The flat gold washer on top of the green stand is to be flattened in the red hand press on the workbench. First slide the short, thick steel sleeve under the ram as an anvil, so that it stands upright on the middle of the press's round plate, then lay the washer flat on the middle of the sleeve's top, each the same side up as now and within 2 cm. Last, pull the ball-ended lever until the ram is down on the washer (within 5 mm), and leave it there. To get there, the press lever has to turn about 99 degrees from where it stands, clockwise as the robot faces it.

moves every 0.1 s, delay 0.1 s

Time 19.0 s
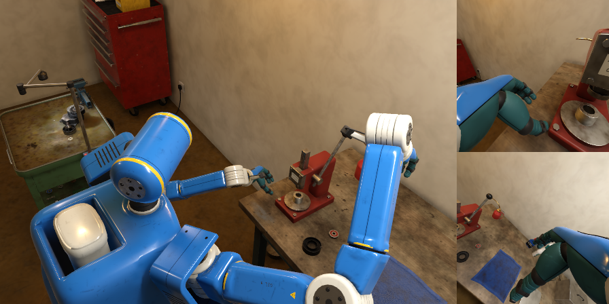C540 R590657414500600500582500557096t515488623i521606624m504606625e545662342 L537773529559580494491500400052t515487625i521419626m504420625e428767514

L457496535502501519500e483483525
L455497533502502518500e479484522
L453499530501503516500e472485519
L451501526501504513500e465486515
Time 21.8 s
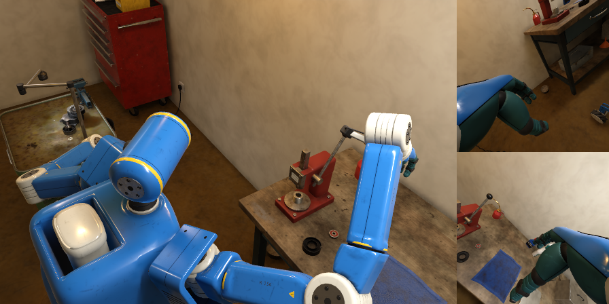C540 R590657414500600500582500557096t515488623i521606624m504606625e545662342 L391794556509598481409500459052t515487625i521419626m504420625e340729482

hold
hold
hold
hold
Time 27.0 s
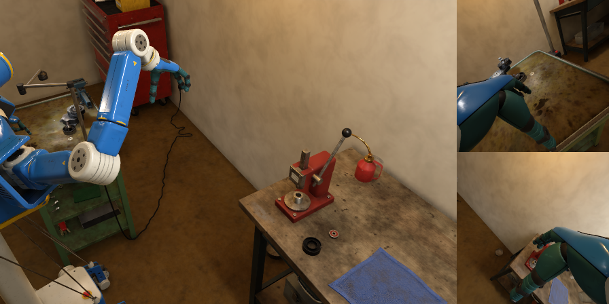C540 R453657510500600500577500564096t515488623i521606624m504606625e415662433 L241794633511598481412500452071t515512623i515395624m506457574e198729555

hold
hold
hold
hold
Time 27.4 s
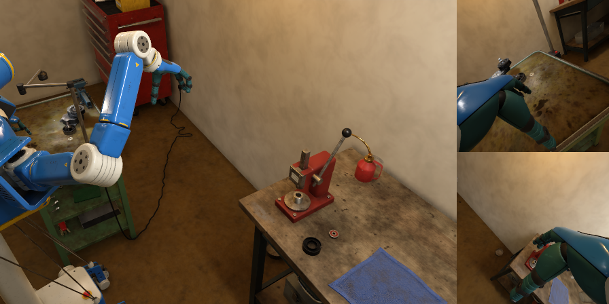C540 R454657509500600500577500564096t515488623i521606624m504606625e415662433 L242794632510598482412500452071t515512623i515395624m506457574e198729555

hold
hold
hold
hold
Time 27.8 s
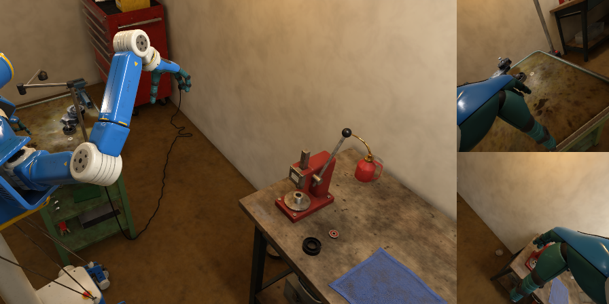C540 R453657510500600500577500564096t515488623i521606624m504606625e415662433 L242794633510598482412500452071t515512623i515395624m506457574e198729555

hold
hold
hold
hold
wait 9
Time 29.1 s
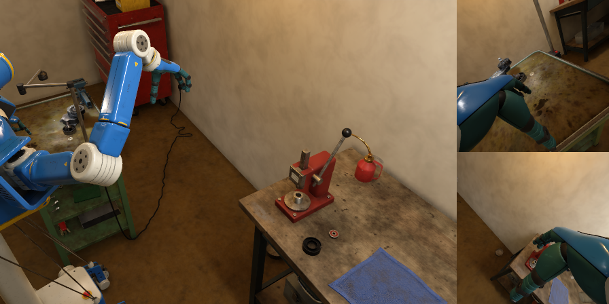C540 R453657509500600500577500564096t515488623i521606624m504606625e415662433 L242794633510598482412500452071t515512623i515395624m506457574e198729555

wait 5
L509501500t500496501i500504501
L520503501t500487501i500517498
L532505502500499500500t500487501i500517497
L540507504t500488501i500515493
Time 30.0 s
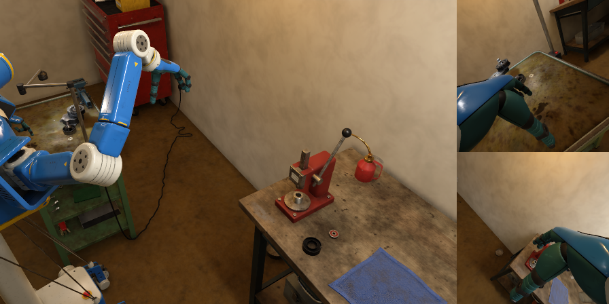C540 R453657509500600500577500564096t515488623i521606624m504606625e415662433 L249795633510598482413500451055t515503625i515410623m506457574e199731557

L546508506i501513484
L548508508t500498498i501512487
L547508511501499500500t500495494i501510491
L544507514t500491486i500502497
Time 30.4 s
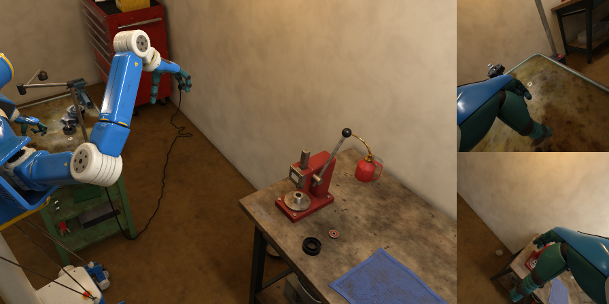C540 R453657509500600500577500564096t515488623i521606624m504606625e415662433 L268799637510598482413500451039t516495624i516425608m506457574e203735565

L543507517t500489483i500503499
L542507519t500490486e519510534
L539510519t500492494i500501500
L534512518t500498502i501505499m500500499
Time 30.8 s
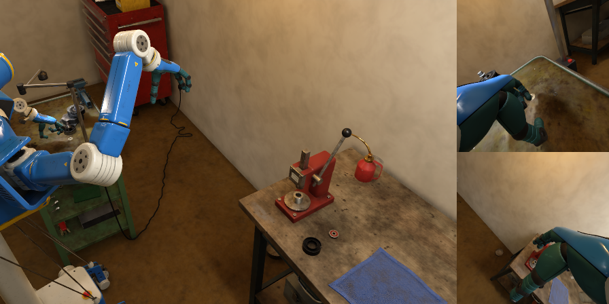C540 R453657509500600500577500564096t515488623i521606624m504606625e415662433 L283802643510598482413500450026t516483608i517427607m506457574e209738575

L526513514t500497499i500501500m500499500
L518511510t501497498i501504499m500500499
L509507504t501490495i501507497m500500497
Lt501499499i500498501m500500501
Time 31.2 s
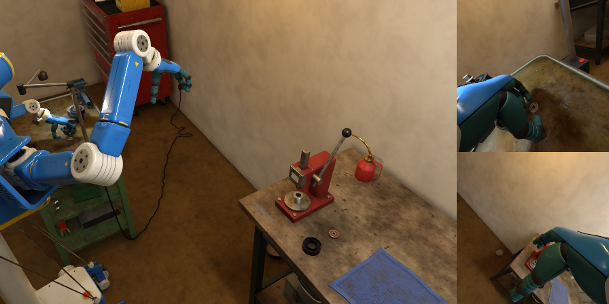C540 R454657510500600500577500564096t515488623i521606624m504606625e415662433 L293808649510598482413500450020t516479607i517430607m506456574e216743584

Lm500500501
hold
hold
hold
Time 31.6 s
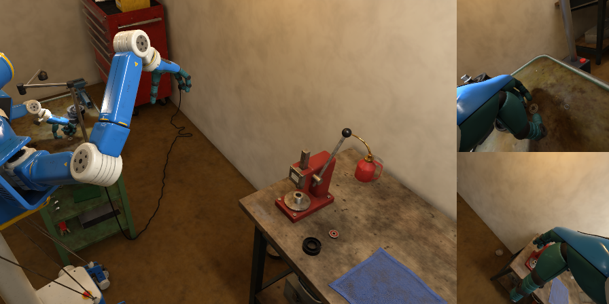C540 R453657509500600500577500564096t515488623i521606624m504606625e415662433 L294808649510598482413500450021t517478606i517428608m506456574e217744584

hold
L499498500
hold
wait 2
L503504503
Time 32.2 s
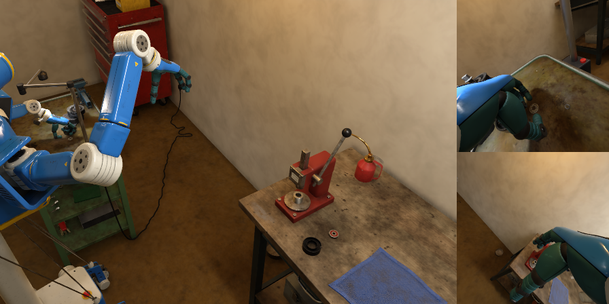C540 R453657509500600500577500564096t515488623i521606624m504606625e415662433 L294808649510598482413500450021t517478606i517428608m506456574e217744584

L507509507
L508511508
L506511506
L503510504
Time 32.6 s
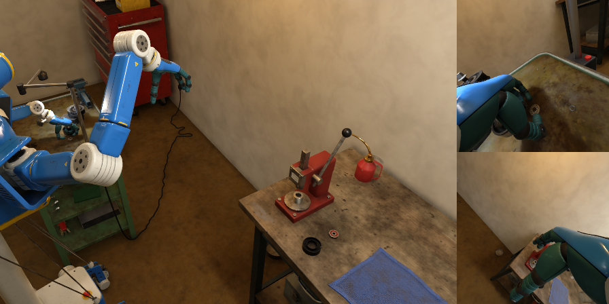C540 R454657509500600500577500564096t515488623i521606624m504606625e415662433 L296813652510598482413500450021t517478606i517428608m506456574e221747586

L501507501
L499504499
hold
hold
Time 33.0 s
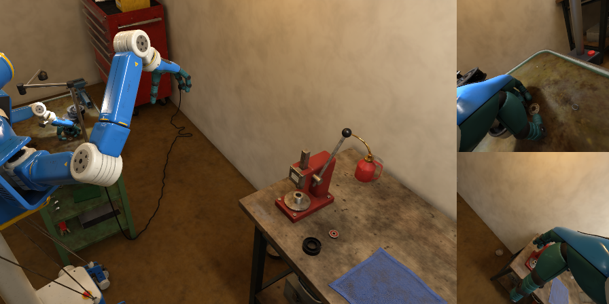C540 R453657509500600500577500564096t515488623i521606624m504606625e415662433 L297814652511598483413500450021t517478606i517428608m506456574e222748587

L499501499499501500500
Lt499500501i499500500
hold
hold
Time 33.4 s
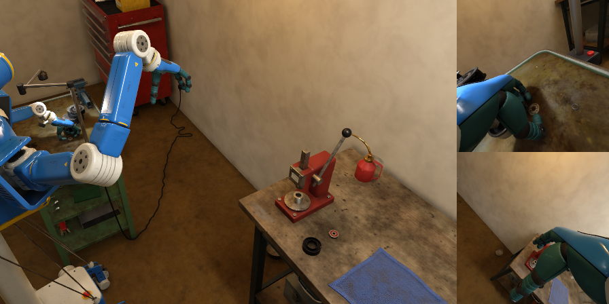C540 R454657509500600500577500564096t515488623i521606624m504606625e415662433 L297814652510598482413500451021t517478606i517428608m506456574e223748587

Lt500495500i500505500
L499501499
Li501505500
Li500505500
Li500505500
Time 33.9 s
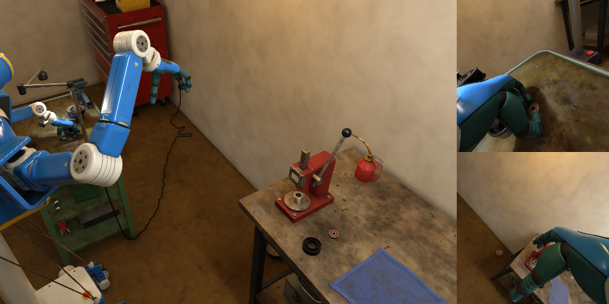C540 R453657509500600500577500564096t515488623i521606624m504606625e415662433 L297815652510598482413500451015t517475606i517433608m506456574e223748587

Lt500503500i501505500
Li501505500
Li501505500
Li500505501
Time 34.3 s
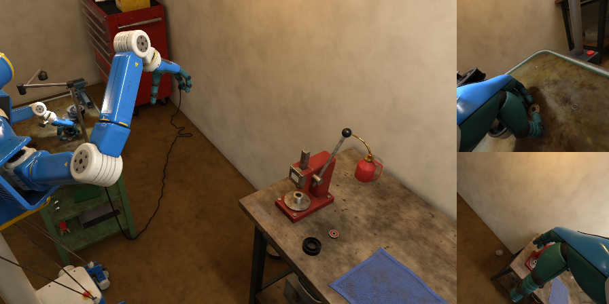C540 R454657509500600500577500564096t515488623i521606624m504606625e415662433 L297815652510598482413500451013t517476605i518439607m506456574e223748587

Li500502500
Lt500498500
Lt500496499i500501498m500500497
hold
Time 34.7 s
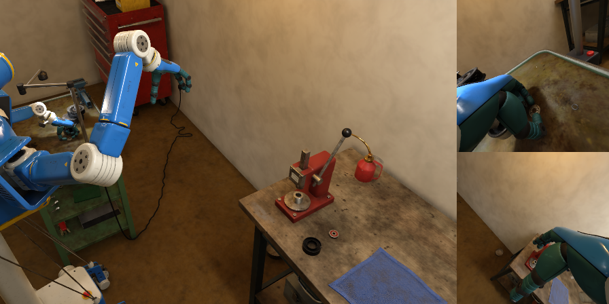C540 R453657509500600500577500564096t515488623i521606624m504606625e415662433 L297815652510598482413500451013t517476606i518440608m506456574e223748587

Lt500496499i501504498m500500497
Lm500500497
Lm500500497
hold
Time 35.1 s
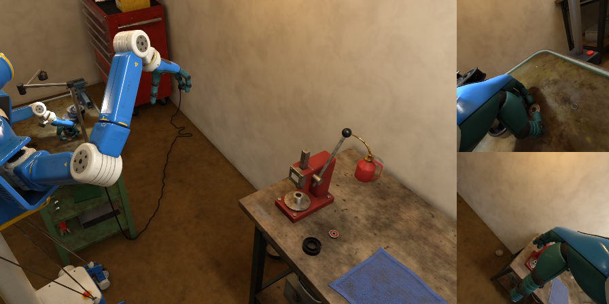C540 R453657509500600500577500564096t515488623i521606624m504606625e415662433 L297814652510598482413500451012t518474606i518439608m506456569e223748587

L499500499t499498499m500500497
L499497499
L499494499m500500497
L500491500t499499499i500505498m500499498
L499488499t499500499i500504499m500500499
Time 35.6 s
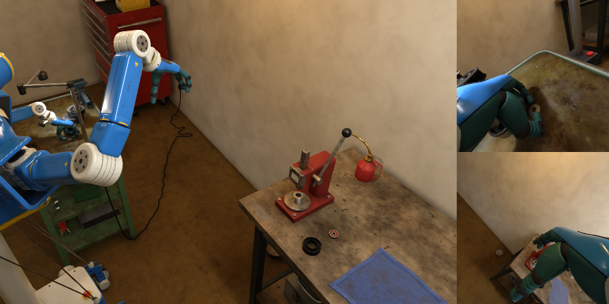C540 R454657509500600500577500564096t515488623i521606624m504606625e415662433 L297813652510598481413500451012t518474607i518439608m506456566e222747587

L496483496m500500501
L490480493m500500502
L478479486m500500502
L465482478
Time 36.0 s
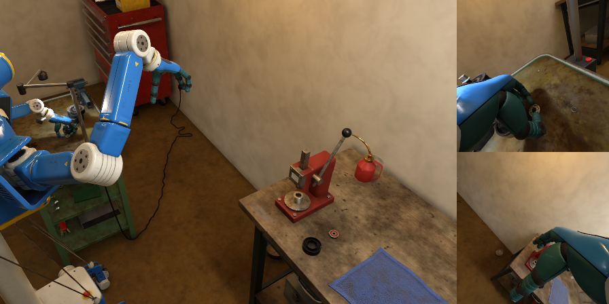C540 R454657509500600500577500564096t515488623i521606624m504606625e415662433 L294807651510598482413500451012t517475606i518439609m506456567e217743585

L455485473
L451488470
L449490471498499499500
L448491473496498498500t500498499i501504498
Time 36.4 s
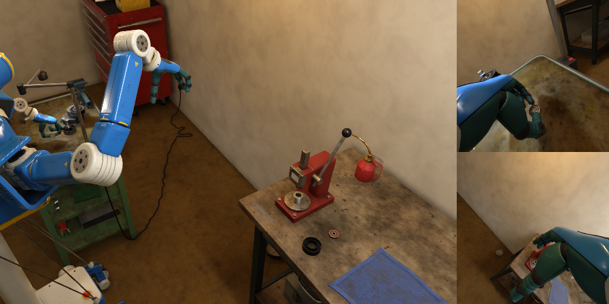C540 R453657509500600500577500564096t515488623i521606624m504606625e415662433 L276802640511598482413500451012t517475606i518439609m506456567e205736570

L447490476495498497500
L446490478494498496500t500497499m500500499
L448491481493498496500m500500498
L452492483492498496500
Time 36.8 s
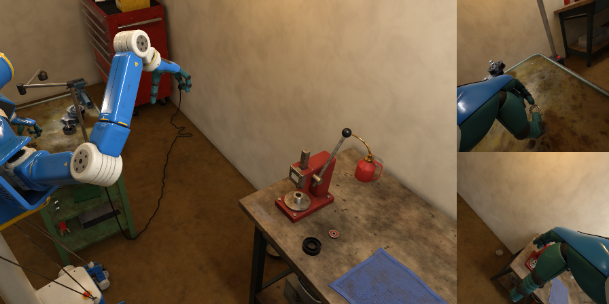C540 R454657509500600500577500564096t515488623i521606624m504606625e415662433 L255798631516596475415501448012t517475607i518439609m506456567e200733556

L462493487494498497500m500500498e495492489
L474495491496499498500t499499498e496493494
L487497495498500499500
Lt499500499i500503498m500500501
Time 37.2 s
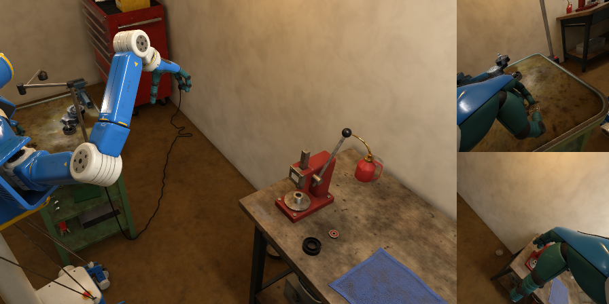C540 R453657509500600500577500564096t515488623i521606624m504606625e415662433 L242796626520593469416500446012t517474607i518439609m506456565e199730553

Lm500500502
Lm500500503
Lt500499499
B501499500
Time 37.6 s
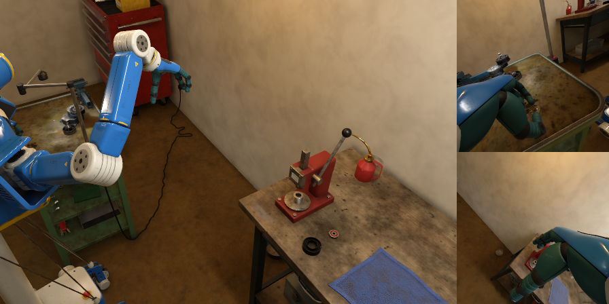C540 R453657509500600500577500564096t515488623i521606624m504606625e415662433 L241796626520593468416500446012t517475607i518439608m506456566e198730553

B502495500
B504488500
B507481500
B510475500
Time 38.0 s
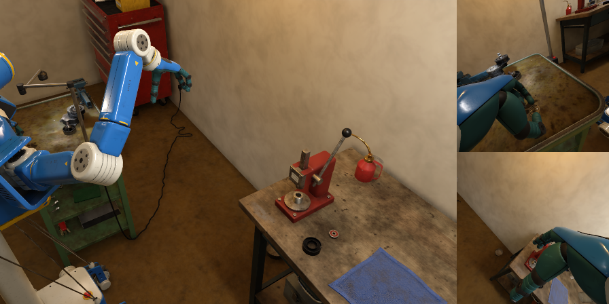C540 R455656509500600500576500564096t515488623i521606624m504606625e420662431 L243796625521593468416500446012t517475606i518439608m506456568e203730551

B511470501
B513465501
B515459501
B518454500
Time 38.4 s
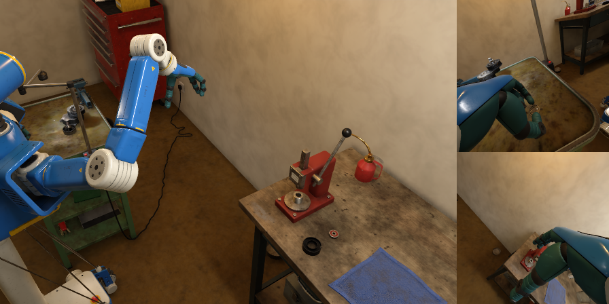C540 R467657502500600500576500564096t515488623i521606624m504606625e429662425 L254796618520593468416500446012t517475606i518439608m506456568e212730545

L500498499 B519450500
B521446501
B522442501
B523439501
